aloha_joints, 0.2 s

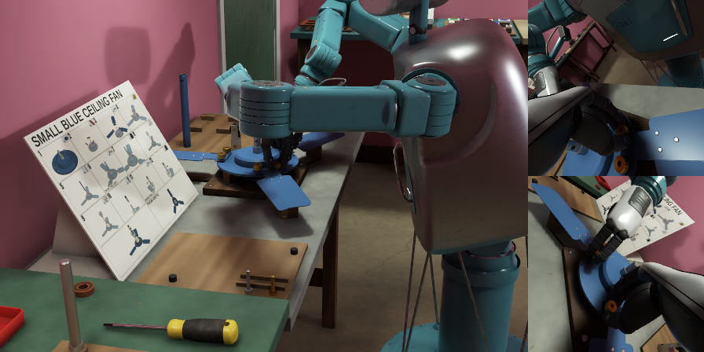R joints 137 38 -116 137 60 -52 73, 465 -66 77, 0 -1 -100, 77 64 -1, 17, tips 14 30 123, 24 62 125, 6 63 124. L joints 117 33 -97 103 126 -65 -61, 467 53 78, 0 1 -100, 53 85 1, 18, tips 15 -30 124, 24 -62 125, 7 -63 125. Torso joints 96. Base. Camera 146 1512 616, 22 -91 -36, -97 -23 -2
[2.036, 0.583, -1.695, 1.804, 2.197, -1.130, -1.069, 0.19, 0.015, -0.030, 0.124, 0.024, -0.062, 0.125, 0.007, -0.063, 0.125, 2.383, 0.657, -2.027, 2.390, 1.040, -0.911, 1.269, 0.18, 0.014, 0.030, 0.123, 0.024, 0.062, 0.125, 0.006, 0.063, 0.124, 0.096, 0.000, 0.000, 0.000]

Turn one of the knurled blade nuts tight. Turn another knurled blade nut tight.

[2.101, 0.679, -1.775, 1.968, 2.052, -0.891, -0.689, 0.18, 0.016, -0.031, 0.124, 0.024, -0.062, 0.125, 0.007, -0.063, 0.125, 2.458, 0.686, -2.147, 2.293, 1.312, -0.598, 0.702, 0.19, 0.015, 0.029, 0.124, 0.024, 0.063, 0.126, 0.006, 0.063, 0.124, 0.097, 0.000, 0.000, 0.000]
